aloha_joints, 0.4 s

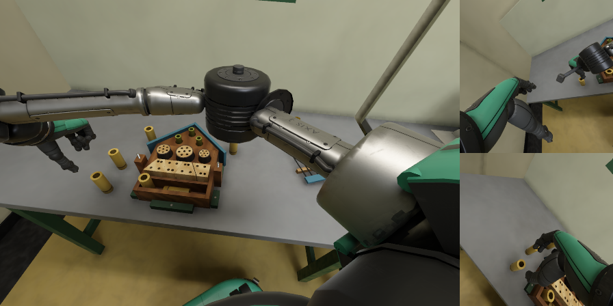R joints 90 -5 -86 73 46 -93 90, 531 135 160, 0 0 -100, 97 -24 0, 51, tips 14 14 125, 23 80 125, 6 80 125, -10 40 66, -22 39 59. L joints 107 85 -61 117 94 -91 24, 410 331 396, 0 0 -100, -99 16 0, 96, tips 15 12 123, 21 -106 124, 4 -106 125, -13 -107 122, -28 -104 102. Torso joints 272. Base. Head -28 43. Camera 114 -39 505, 58 -34 -74, -46 -88 4
[1.866, 1.477, -1.069, 2.040, 1.647, -1.591, 0.427, 1.00, 0.015, 0.012, 0.123, 0.021, -0.106, 0.124, 0.004, -0.106, 0.125, -0.013, -0.107, 0.122, -0.028, -0.104, 0.102, 1.569, -0.081, -1.508, 1.275, 0.811, -1.616, 1.570, 0.54, 0.014, 0.014, 0.125, 0.023, 0.080, 0.125, 0.006, 0.080, 0.125, -0.010, 0.040, 0.066, -0.022, 0.039, 0.059, 0.272, 0.000, 0.000, 0.000, -0.486, 0.750]

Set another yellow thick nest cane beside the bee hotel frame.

[1.866, 1.476, -1.069, 2.040, 1.646, -1.591, 0.427, 1.00, 0.015, 0.012, 0.123, 0.021, -0.106, 0.124, 0.004, -0.106, 0.125, -0.013, -0.107, 0.122, -0.028, -0.104, 0.102, 1.557, -0.077, -1.510, 1.274, 0.808, -1.607, 1.570, 0.50, 0.015, 0.017, 0.125, 0.023, 0.078, 0.125, 0.006, 0.077, 0.125, -0.010, 0.040, 0.066, -0.021, 0.039, 0.059, 0.272, 0.000, 0.000, 0.000, -0.486, 0.750]
